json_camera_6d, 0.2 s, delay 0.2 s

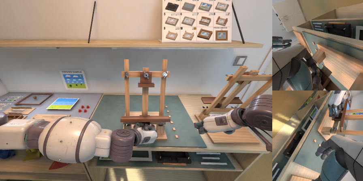R 383 197 541, 43 45 78, -89 11 44, 78, tips 21 9 153, 34 107 155, 9 107 154. L 50 189 610, 0 -27 96, -93 -36 -10, 3, tips 24 -41 133, 27 -73 135, 8 -55 82. Base. Head 0 30. Camera 1444, 0 -87 -50
{"right": {"position": [0.383, 0.197, 0.541], "rotation": [-0.117, 0.885, -0.451, -0.893, 0.105, 0.438], "gripper": 0.078, "thumb": [0.021, 0.009, 0.153], "index": [0.034, 0.107, 0.155], "middle": [0.009, 0.107, 0.154]}, "left": {"position": [0.050, 0.189, 0.610], "rotation": [-0.373, 0.894, 0.250, -0.928, -0.359, -0.100], "gripper": 0.003, "thumb": [0.024, -0.041, 0.133], "index": [0.027, -0.073, 0.135], "middle": [0.008, -0.055, 0.082]}, "base": [0.000, 0.000, 0.000], "head": [0.001, 0.525]}

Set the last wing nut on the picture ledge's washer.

{"right": {"position": [0.383, 0.197, 0.541], "rotation": [-0.117, 0.885, -0.451, -0.893, 0.105, 0.438], "gripper": 0.078, "thumb": [0.021, 0.009, 0.153], "index": [0.034, 0.108, 0.155], "middle": [0.009, 0.107, 0.154]}, "left": {"position": [0.050, 0.189, 0.610], "rotation": [-0.372, 0.894, 0.249, -0.928, -0.359, -0.100], "gripper": 0.006, "thumb": [0.024, -0.037, 0.133], "index": [0.026, -0.076, 0.135], "middle": [0.008, -0.055, 0.083]}, "base": [0.000, 0.000, 0.000], "head": [0.001, 0.525]}
